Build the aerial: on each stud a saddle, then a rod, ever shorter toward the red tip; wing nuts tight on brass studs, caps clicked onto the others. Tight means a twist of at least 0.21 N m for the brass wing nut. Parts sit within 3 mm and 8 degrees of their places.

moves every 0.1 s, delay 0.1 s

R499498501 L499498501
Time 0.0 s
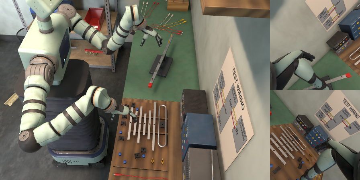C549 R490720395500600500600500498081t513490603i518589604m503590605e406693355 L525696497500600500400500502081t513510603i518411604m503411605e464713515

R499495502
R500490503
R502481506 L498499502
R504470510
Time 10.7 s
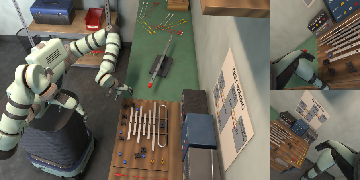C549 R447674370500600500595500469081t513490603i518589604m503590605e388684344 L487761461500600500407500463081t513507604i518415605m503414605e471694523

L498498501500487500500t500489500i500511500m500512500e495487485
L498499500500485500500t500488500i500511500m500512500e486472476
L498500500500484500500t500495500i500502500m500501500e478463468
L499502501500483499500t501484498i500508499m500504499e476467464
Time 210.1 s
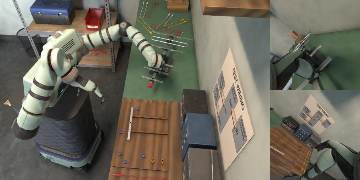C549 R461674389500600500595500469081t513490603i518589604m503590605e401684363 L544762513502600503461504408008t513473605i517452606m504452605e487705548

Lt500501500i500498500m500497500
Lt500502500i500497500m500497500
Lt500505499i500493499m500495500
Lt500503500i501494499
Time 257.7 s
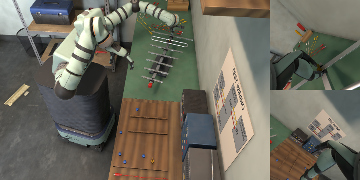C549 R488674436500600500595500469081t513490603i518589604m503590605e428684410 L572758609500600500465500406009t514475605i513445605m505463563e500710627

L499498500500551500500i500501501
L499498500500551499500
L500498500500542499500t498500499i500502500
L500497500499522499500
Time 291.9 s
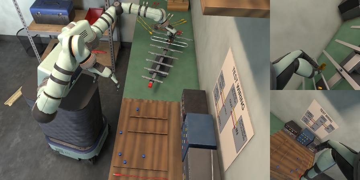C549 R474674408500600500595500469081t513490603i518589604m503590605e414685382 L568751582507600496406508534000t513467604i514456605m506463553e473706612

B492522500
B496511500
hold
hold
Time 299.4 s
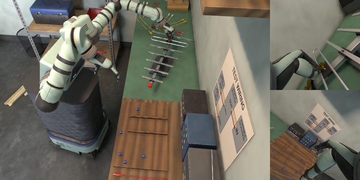C549 R474674418500600500595500469081t513490603i518589604m503590605e414684393 L566755593513599499406513533000t513466604i514456606m506463553e470707625

L499495499501501500500
L500497499
L500499500
hold
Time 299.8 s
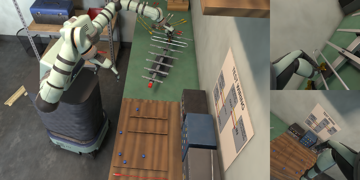C549 R474674418500600500595500469081t513490603i518589604m503590605e414684393 L567755592513599500407512534000t513467604i514456606m506463553e470707625

L498498501
L497498501
L497498499
hold
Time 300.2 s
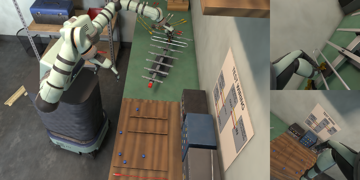C549 R474674418500600500595500469081t513490603i518589604m503590605e414684393 L566755593513599500407512534000t513467604i514456606m506463553e470707625

L498499498
L499499498
L500499498
L501499499t503491497i501511495
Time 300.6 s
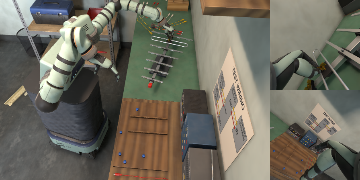C549 R474674418500600500595500469081t513490603i518589604m503590605e414684393 L566755592513599500407512534000t513467604i514456606m506463553e470707625

hold
L499499500
L497498500
L497499500
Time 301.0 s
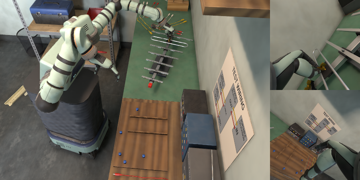C549 R474674418500600500595500469081t513490603i518589604m503590605e414684393 L567755592513599500407512534000t513467604i514456605m506463553e470707625

hold
L499499499
hold
hold
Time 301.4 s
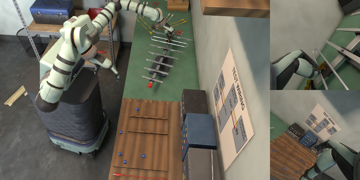C549 R474674418500600500595500469081t513490603i518589604m503590605e414684393 L566756592513599500407512534000t513467604i514456605m506463553e470707625

L499499499t503487495i503513494
L499500499t504478489i505523488m500500501
L499501499t505470483i506531480
Lt504478489i501527483
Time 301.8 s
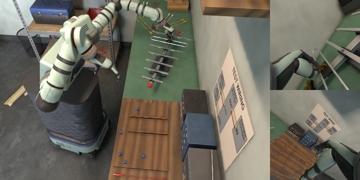C549 R474674418500600500595500469081t513490603i518589604m503590605e414684393 L567756592513599500407512534000t513465603i516456605m506463553e470707625

Lt503493498i501510496m500500499
Lt502501500i502500500m500500499
Lt502502500i502498500
Lt501502500i501498500
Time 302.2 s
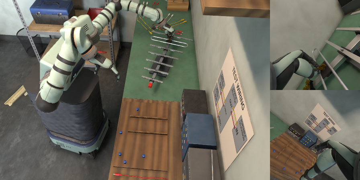C549 R474674418500600500595500469081t513490603i518589604m503590605e414684393 L567757592513599500407512534000t512467604i516455606m506463553e470707625

Lt501503500i501498499
Lt501507501i501494500m500500502
Lt501514501i500487500m500500505
Lt500511500i498489500m500501507
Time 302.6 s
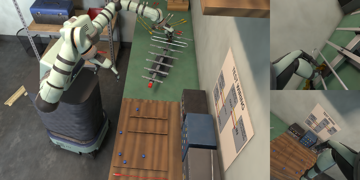C549 R474674418500600500595500469081t513490603i518589604m503590605e414684393 L567756592513599500407512534003t513472604i517450605m506463554e470707625

Lt500506500i497494500m500501506
Li496499500m500500504
Lm500500503
hold
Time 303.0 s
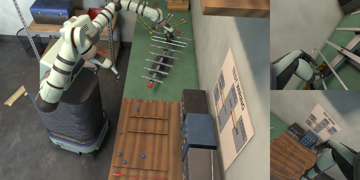C549 R474674418500600500595500469081t513490603i518589604m503590605e414684393 L567756592513599500407512534015t513480604i513441605m506464562e470707625

Lt499500500
L498497500
L497497498500500503500
L495498496500500507500
L494498495500500508500
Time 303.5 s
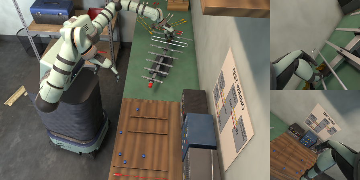C549 R474674418500600500595500469081t513490603i518589604m503590605e414684393 L566756592508600500406507534015t512480604i513442605m506464562e471707624

L494497494500500508500
L494497492
L492498491
L489498493500497501500
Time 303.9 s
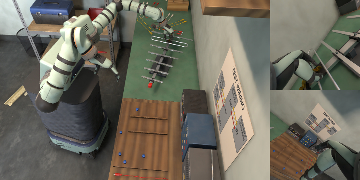C549 R474674418500600500595500469081t513490603i518589604m503590605e414684393 L563756589501600500406501534015t512480604i513442605m506464562e472707623

L486498495500495501500
L486498499500495500500
L488498504500494499500
L490498508500494500500
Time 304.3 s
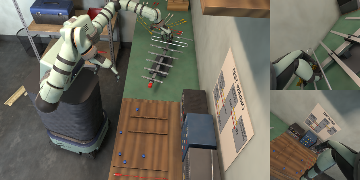C549 R474674418500600500595500469081t513490603i518589604m503590605e414684393 L558756588501600500403501526017t512480604i513439606m506464562e468706626

L493498511500494500500
L497498512500494500500i500504499
L501499512500495500500
L507499510500494500500i499503499
